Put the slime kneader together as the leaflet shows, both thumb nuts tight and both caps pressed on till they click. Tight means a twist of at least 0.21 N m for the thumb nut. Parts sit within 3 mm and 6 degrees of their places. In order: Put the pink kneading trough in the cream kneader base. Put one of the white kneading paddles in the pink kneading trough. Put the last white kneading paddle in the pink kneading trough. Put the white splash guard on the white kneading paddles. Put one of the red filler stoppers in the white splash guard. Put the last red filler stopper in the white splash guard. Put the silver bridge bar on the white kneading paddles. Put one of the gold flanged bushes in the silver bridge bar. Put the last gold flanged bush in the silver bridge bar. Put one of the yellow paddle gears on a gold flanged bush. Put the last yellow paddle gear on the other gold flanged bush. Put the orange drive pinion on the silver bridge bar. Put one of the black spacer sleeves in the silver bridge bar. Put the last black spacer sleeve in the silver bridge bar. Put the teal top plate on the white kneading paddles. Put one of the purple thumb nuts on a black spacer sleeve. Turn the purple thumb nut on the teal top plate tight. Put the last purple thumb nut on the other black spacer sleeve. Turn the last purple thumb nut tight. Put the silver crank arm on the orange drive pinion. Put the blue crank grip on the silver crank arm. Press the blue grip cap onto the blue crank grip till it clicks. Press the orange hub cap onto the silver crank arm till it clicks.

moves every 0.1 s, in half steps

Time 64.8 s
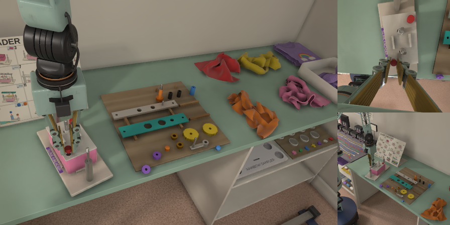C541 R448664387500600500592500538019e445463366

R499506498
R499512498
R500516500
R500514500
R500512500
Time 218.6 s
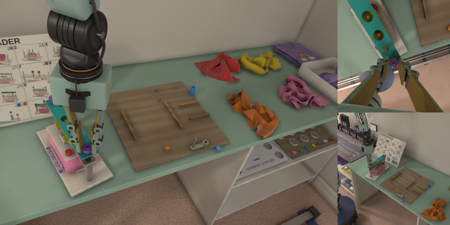C541 R465651378500600500600500491028e453453347

R501500502500584500500
R501500502500582500500
R501500502500582500500
R500500500500584500500
R500500500500586500500
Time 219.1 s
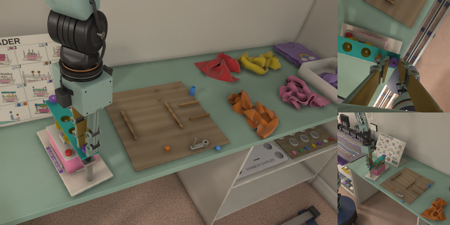C541 R465651379500600500567500426028e453453347

R500500500500586500500
R501500502500586500500
R500500500500586500500
R500500500500588500500
R500500500500588500500
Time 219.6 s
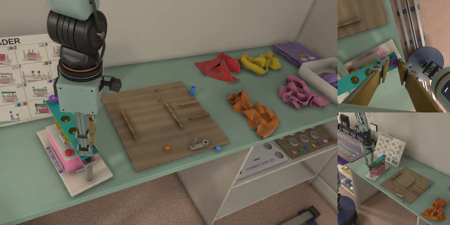C541 R465651379500600500495500400028e453453347

R500500500500588500500
R500500500500586500500
R500500500500586500500
R500500500500586500500
R500500500500588500500
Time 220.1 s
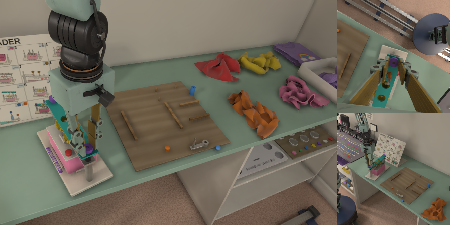C541 R465651379500600500426500432028e453453347

R500500500499586498500
R500500500501588502500
R500500500502588499500
R502500499500588500500
R500500500500568500500
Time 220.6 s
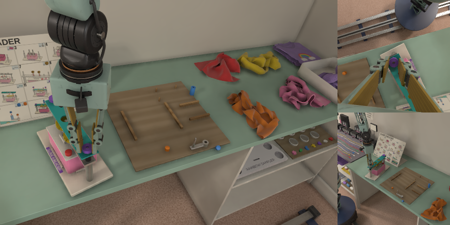C541 R465651379500600500400500504028e453453347

R500500500500536500500
hold
hold
hold
R500500500500498500510
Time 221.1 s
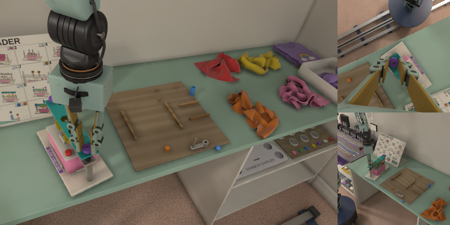C541 R465651379500600500401500512028e453453347

R500500500500500500505
R500500500500500500500
hold
R502500499500480500500
R500500500500448500500
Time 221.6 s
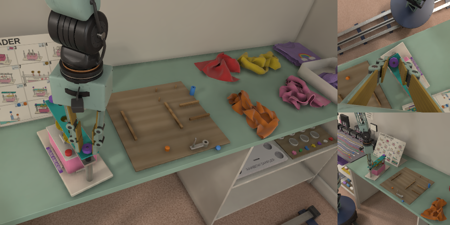C541 R465651379500600500400500503034e453453347

R500500500500424500500
R500500500500416500500
R500500500500414500500
R500500500500414500500
R500500500500414500500
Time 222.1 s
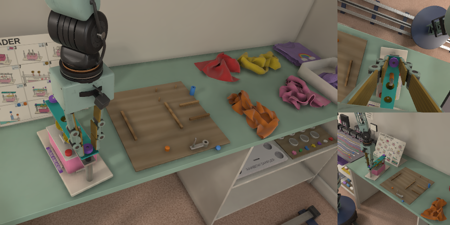C541 R465651379500600500425500433034e453453347

R500500500500414500500
R500500500500414500500
R500500500500414500500
R500500500500416500500
R500500500500416500500
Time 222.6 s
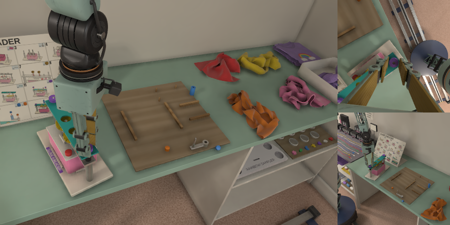C541 R465651379500600500493500400034e453453347

R500500500500414500500
R500500500500414500500
R500500500500414500500
R500500500500416500500
R500500500500414500500
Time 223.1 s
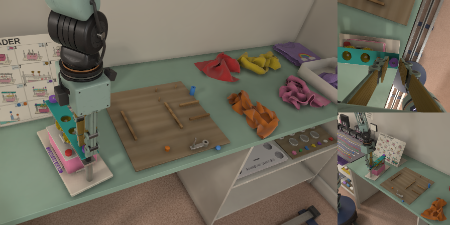C541 R465651379500600500564500423034e453453347

R500500500500414500500
R500500500500414500500
R500500500500416500500
R500500500500416500500
R500500500500414500500
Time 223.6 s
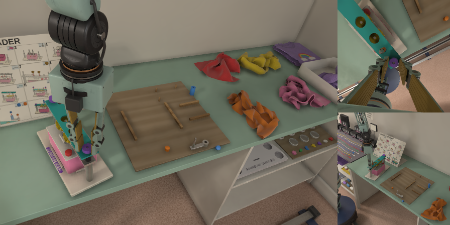C541 R465651379500600500599500490034e453453347

R500500500500414500500
R500500500500414500500
R500500500500414500500
R500500500500416500500
R500500500500416500500
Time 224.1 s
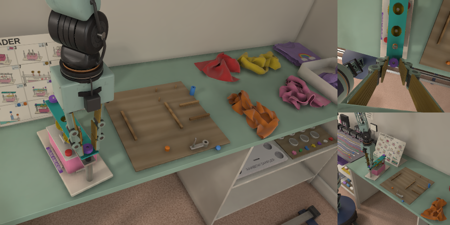C541 R465651379500600500579500562034e453453347

R500500500500414500500
R500500500502414499500
R500500500502414499500
R502500499500416500500
R500500500500416500500
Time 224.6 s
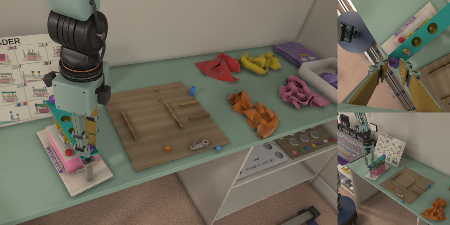C541 R465651379500600500514500599034e453453347

R500500500500414500500
R500498500500414500500
R500500500500414500500
R500500500500416500466
R500500500500442500500
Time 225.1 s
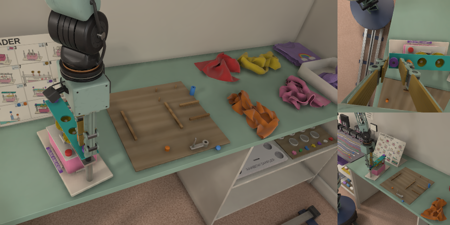C541 R465651379500600500442500581031e453453347

R500500500500476500500
R500500500500496500500
R500500500500502500500
R500500500500528500500
R500500500500562500500
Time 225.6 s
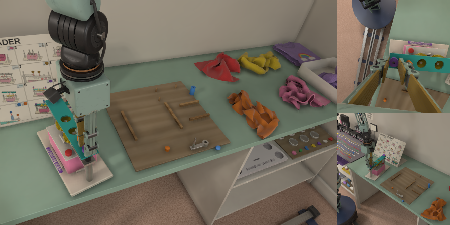C541 R465651379500600500449500586028e453453347

R500500500500582500500
R500500500500586500500
R500500500500586500500
R500500500500586500500
R500500500500586500500
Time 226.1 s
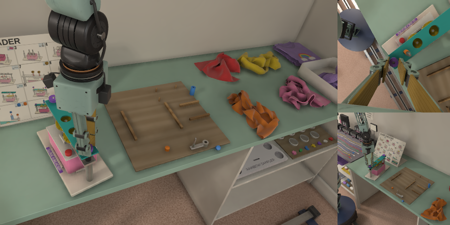C541 R465651378500600500523500597028e453453347

R500500500500584500500
R500500500500584500500
R500500500500586500500
R500500500500586500500
R501500502500586500500
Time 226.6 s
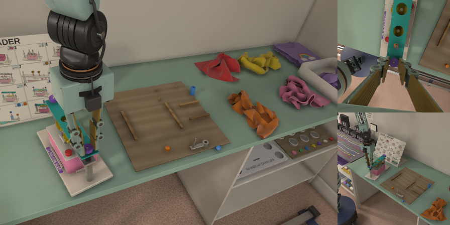C541 R465651378500600500584500554028e453453347

R500500500500586500500
R501500502500586500500
R501500502500586500500
R500500500502586499500
R501500502500586500500
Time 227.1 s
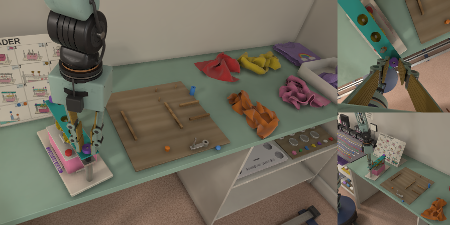C541 R465651378500600500598500481028e453453348

R501500502500586500500
R501500502500586500500
R500500500502584499500
R501500502502586499500
R501500502500586500500
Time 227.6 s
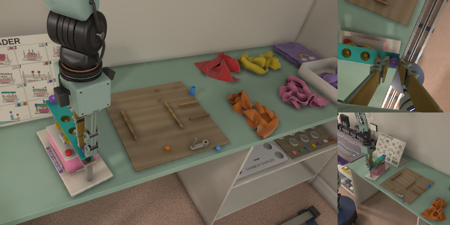C541 R465651379500600500557500418028e453453348

R501500502500586500500
R500500500500586500500
R502500499500586500500
R502500499500586500500
R500500500500586500500
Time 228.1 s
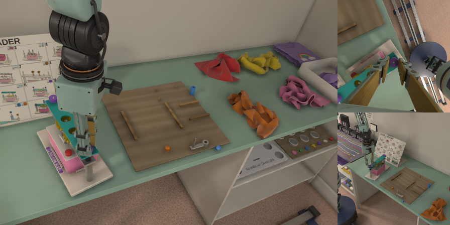C541 R465651379500600500483500401028e453453348

R500500500499586498500
R500500500500586500500
R500500500500586500500
R502500499500586500500
R502500499500586500500
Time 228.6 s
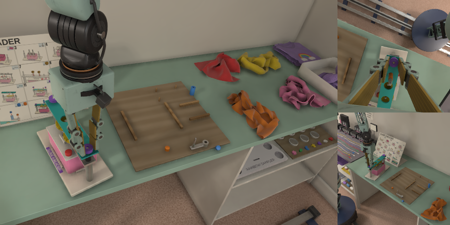C541 R465651379500600500420500440028e453453348

R502500499502586499500
R500500500499586498500
R500500500497586499500
R500500500500578500500
R500500500503548501500
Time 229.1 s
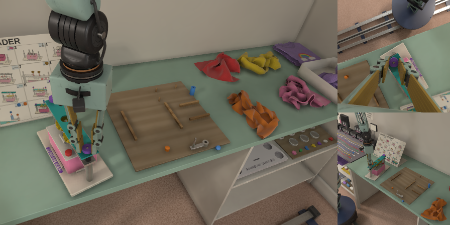C541 R465651379500600500400500509028e453453348

R500500500502518499500
hold
hold
hold
R500500500500500500510
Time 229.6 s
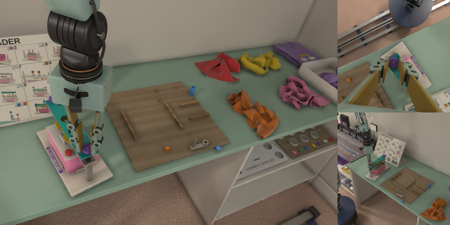C541 R465651379500600500401500512028e453453348

R500500500500500500505
hold
R500500500
hold
hold
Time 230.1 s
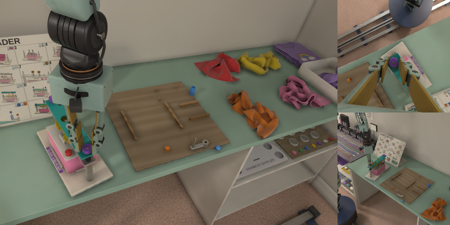C541 R465651379500600500401500512034e453453348

R500500500500492500500
R500500500500462500500
R500500500500432500500
R500500500500416500500
R500500500500414500500
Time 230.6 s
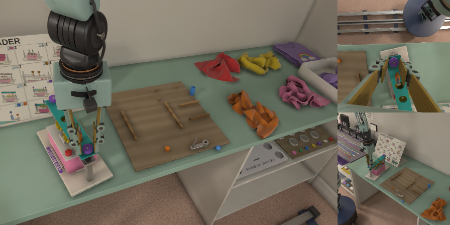C541 R465651379500600500407500465034e453453348

R500500500500414500500
R500500500500414500500
R500500500500416500500
R500500500500416500500
R500500500500414500500
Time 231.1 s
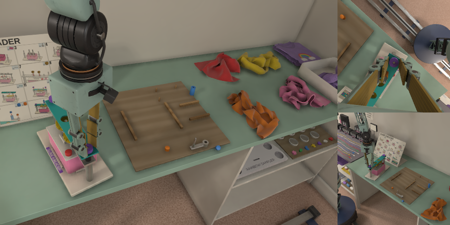C541 R465651379500600500457500410034e453453348

R500500500500414500500
R500500500500414500500
R500500500500414500500
R500500500500416500500
R500500500500416500500
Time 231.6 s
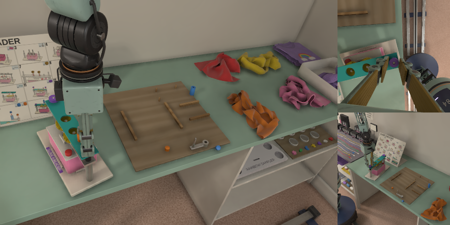C541 R465651379500600500532500405034e453453348

R500500500500414500500
R502500499500414500500
R502500499499414498500
R500500500499414498500
R498500501500416500500
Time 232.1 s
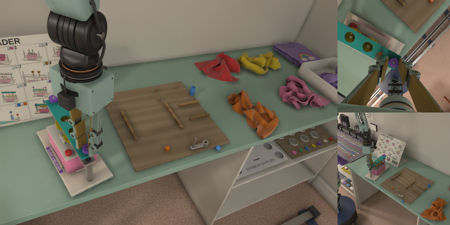C541 R465651379500600500589500455034e453453348

R500500500500416500500
R502500499500414500500
R500500500500414500500
R500500500500414500500
R500500500500416500500
